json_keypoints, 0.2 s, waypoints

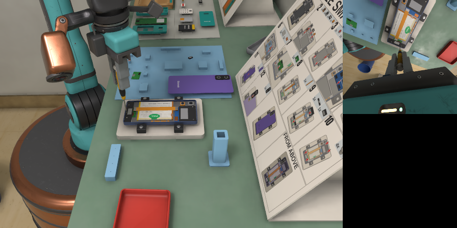R 373 -242 984, 1 0 -100, 84 -54 0, 15. Camera 679 -702 1364, -30 69 -66, 93 37 -3
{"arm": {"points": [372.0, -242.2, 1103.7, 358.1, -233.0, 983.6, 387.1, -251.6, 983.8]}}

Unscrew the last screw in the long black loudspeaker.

{"arm": {"points": [374.8, -246.9, 1102.7, 371.5, -236.9, 982.8, 377.7, -256.0, 982.7]}}
